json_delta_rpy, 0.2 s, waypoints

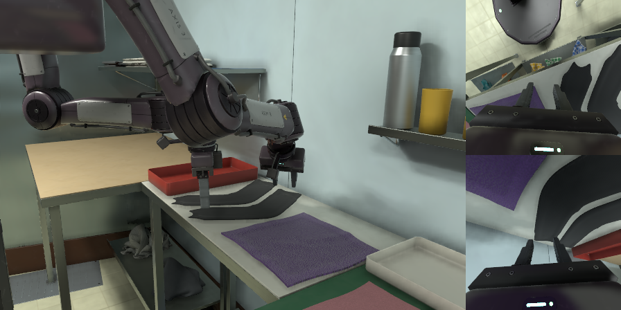R 609 -68 78, 48 35 -81, -59 81 0, 40. L 354 -56 81, 3 -2 -100, 56 83 0, 40. Base. Camera -99 -741 388, 60 77 -24, 79 -62 0

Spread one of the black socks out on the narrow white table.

{"right": {"position": {"x": 0.1, "y": 1.0, "z": -0.3}}, "left": {"position": {"x": 0.1, "y": 1.0, "z": -0.1}}, "base": {"forward": 25.0, "left": 46.5, "turn_left": -2.2}}
